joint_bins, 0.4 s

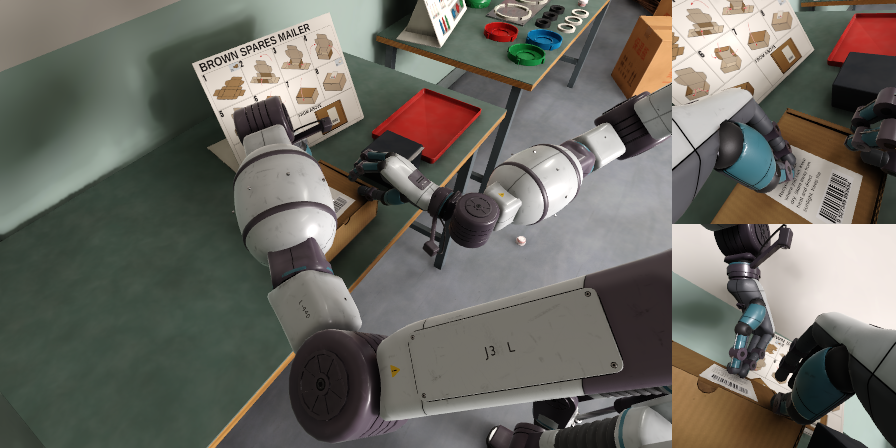R joints 36 34 -72 111 -62 -72 98, 615 -31 893, 83 0 -56, 56 -6 83, 17, tips 22 40 153, 30 77 154, 6 77 155. L joints 55 26 -45 86 61 -72 0, 708 32 883, -28 -11 -95, -72 68 13, 0, tips 22 -48 153, 30 -62 154, 7 -57 150. Torso joints 543. Base. Camera 228 577 1540, 41 -54 -74, -80 -60 0

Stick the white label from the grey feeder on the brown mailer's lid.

128 147 133 164 140 120 112 113 128 124 126 128 136 128 128 137 128 136 139 136 151 138 108 140 150 127 169 131 130 84 132 128 86 131 128 128 128 128
